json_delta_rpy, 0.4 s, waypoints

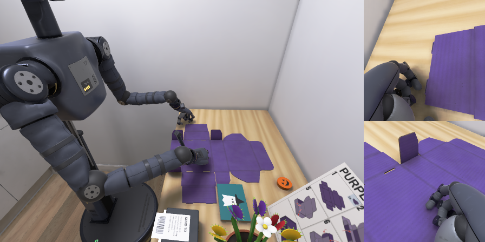R 532 -12 12, -19 44 -88, 92 40 0, 42, tips 15 8 117, 15 86 118, 6 44 74, -10 40 66, -21 39 59. L 472 280 9, -7 -15 -99, -81 -57 15, 28, tips 16 -17 107, 16 -76 107, 6 -44 74, -10 -40 66, -21 -39 60. Base. Camera 520 -612 660, -6 82 -57, 100 5 -4

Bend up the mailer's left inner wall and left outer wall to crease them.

{"right": {"position": {"x": -1.2, "y": -0.4, "z": -11.7}, "rotation": {"roll": 0.0, "pitch": -0.8, "yaw": 0.1}, "grip": 0.41, "thumb": {"thumb_x": -11.0, "thumb_y": 2.1, "thumb_z": -1.0}, "index": {"index_x": 0.0, "index_y": 0.2, "index_z": 0.0}, "middle": {"middle_x": 0.0, "middle_y": 0.0, "middle_z": -0.7}, "ring": {"ring_x": -0.1, "ring_y": 0.3, "ring_z": -0.2}, "little": {"little_x": 0.2, "little_y": 0.0, "little_z": -0.1}}, "left": {"position": {"x": 1.9, "y": -6.7, "z": -5.7}, "rotation": {"roll": -0.4, "pitch": -0.1, "yaw": 0.1}, "thumb": {"thumb_x": 0.1, "thumb_y": 0.0, "thumb_z": 0.0}, "index": {"index_x": 0.0, "index_y": -0.1, "index_z": 0.0}, "middle": {"middle_x": -0.2, "middle_y": 0.2, "middle_z": 0.8}, "ring": {"ring_x": 0.0, "ring_y": 0.0, "ring_z": -0.2}, "little": {"little_x": 0.2, "little_y": 0.0, "little_z": 0.1}}, "base": {"forward": 0.1, "left": 0.0, "turn_left": 0.0}}
